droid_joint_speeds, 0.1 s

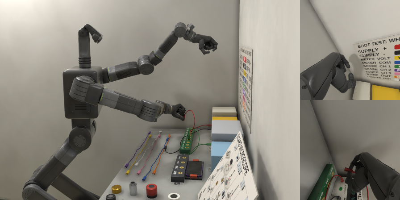R joints 71 -2 -94 73 -1 -43 26, 589 183 848, 80 -7 -60, 24 95 21, 1, tips 18 36 106, 19 57 107, 7 45 62, -10 43 56, -22 42 51. L joints 102 -2 -34 45 20 -80 44, 724 55 1258, 38 -21 -90, -91 -26 -32, 8, tips 18 -30 106, 18 -64 108, 6 -43 74, -10 -40 66, -22 -39 59. Torso joints 263. Base. Camera 267 -1493 1339, 6 98 -21, 100 -7 -5

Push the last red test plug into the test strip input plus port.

[0.19, 0.01, -0.26, -0.24, 0.02, 0.50, -0.35, 1.00, 0.001, 0.013, -0.005, 0.000, 0.000, 0.000, 0.000, 0.000, 0.000, 0.000, 0.000, 0.000, 0.000, 0.000, 0.000, 0.00, 0.00, 0.00, 0.00, 0.00, 0.00, 0.00, 0.91, 0.000, 0.000, 0.000, 0.000, 0.000, 0.000, 0.000, 0.000, 0.000, 0.000, 0.000, 0.000, 0.000, 0.000, 0.000, 0.000, 0.000, 0.000, 0.00]
